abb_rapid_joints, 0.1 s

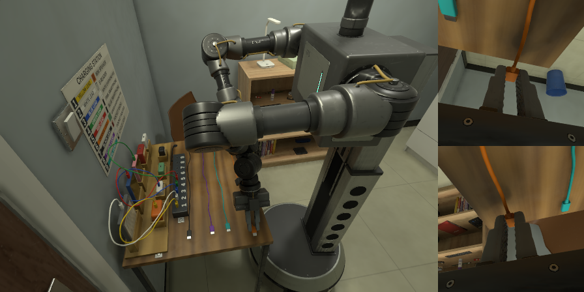R joints 93 -5 -138 112 -73 -6 -74, 400 -201 52, 8 -49 -87, 99 16 0, 11. L joints 91 8 -140 126 -73 -11 -55, 325 289 53, -7 49 -87, -99 -15 0, 15. Torso joints 789. Base. Camera 405 686 728, 4 -77 -63, -100 -2 -4
T_ROB_R: MoveAbsJ [93.0,-5.2,-137.7,111.7,-72.8,-6.2,-74.0], vmax, fine, tool0;
T_ROB_R: g_MoveTo 10.7;
T_ROB_L: MoveAbsJ [90.5,7.7,-139.5,125.8,-73.4,-10.6,-55.2], vmax, fine, tool0;
T_ROB_L: g_MoveTo 14.7;
Set_torso [788.6];
Set_base [0.0,0.0,0.0];

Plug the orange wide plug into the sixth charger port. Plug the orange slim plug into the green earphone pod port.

T_ROB_R: MoveAbsJ [101.1,-2.5,-133.3,116.8,-73.1,-1.6,-72.5], vmax, fine, tool0;
T_ROB_R: g_MoveTo 0.0;
T_ROB_L: MoveAbsJ [99.5,10.7,-135.9,132.5,-73.9,-5.8,-52.2], vmax, fine, tool0;
T_ROB_L: g_MoveTo 0.0;
Set_torso [783.6];
